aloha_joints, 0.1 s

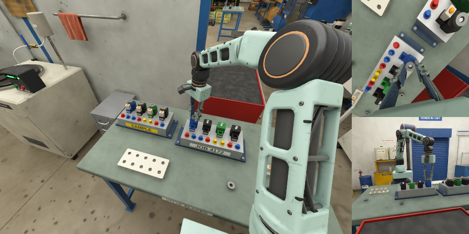R joints -5 35 27 85 -16 64 -106, 530 217 149, 0 0 -100, 63 78 0, 30. Torso joints 399. Base. Head 17 44. Camera -2 158 640, 69 21 -69, 29 -96 0
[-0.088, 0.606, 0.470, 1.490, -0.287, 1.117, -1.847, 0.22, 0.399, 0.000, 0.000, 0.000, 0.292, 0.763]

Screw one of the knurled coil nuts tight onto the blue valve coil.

[-0.167, 0.592, 0.358, 1.486, -0.224, 1.107, -1.395, 0.14, 0.399, 0.000, 0.000, 0.000, 0.292, 0.763]
